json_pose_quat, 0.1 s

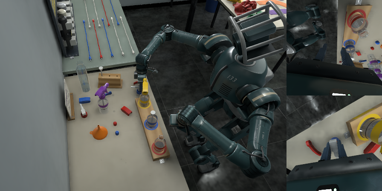R 487 -234 48, 3 14 -99, 25 96 15, 20. L 420 160 192, -10 -34 -93, 96 -27 0, 45. Base. Camera 773 631 1087, -21 -59 -78, -96 28 4
{"right": {"position": [0.487, -0.234, 0.048], "rotation": [0.008, 0.127, 0.989, 0.073], "gripper": 0.020}, "left": {"position": [0.420, 0.160, 0.192], "rotation": [0.109, 0.783, 0.595, -0.145], "gripper": 0.045}, "base": [0.000, 0.000, 0.000]}

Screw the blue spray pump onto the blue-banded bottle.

{"right": {"position": [0.487, -0.234, 0.047], "gripper": 0.000}, "left": {"rotation": [0.108, 0.783, 0.596, -0.145]}}
